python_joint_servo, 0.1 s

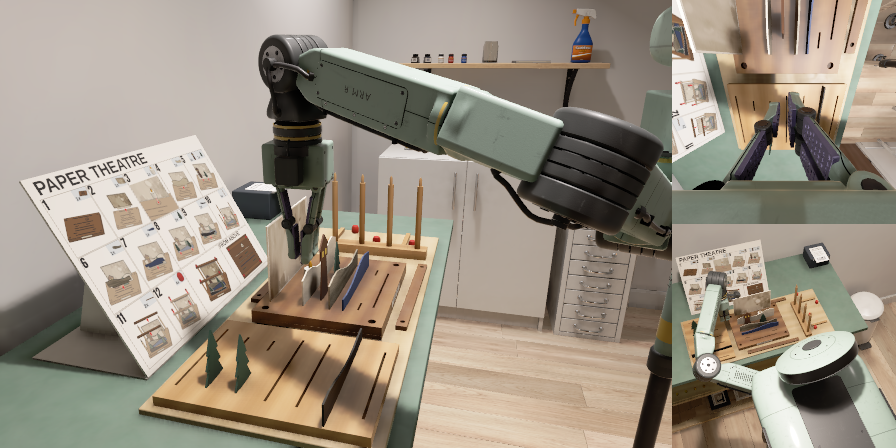R joints -71 109 75 93 69 102 62, 694 169 979, 0 -2 -100, -100 0 0, 10. Torso joints 591. Base. Camera 466 799 1229, 26 -92 -31, -96 -27 0
arm.servo_j([-1.231, 1.898, 1.313, 1.632, 1.199, 1.788, 1.084])
arm.gripper.move(0.010)
torso.move(0.591)
base.move(0.000, 0.000, 0.000)

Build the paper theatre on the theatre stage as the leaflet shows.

arm.servo_j([-1.240, 1.877, 1.351, 1.512, 1.269, 1.798, 1.231])
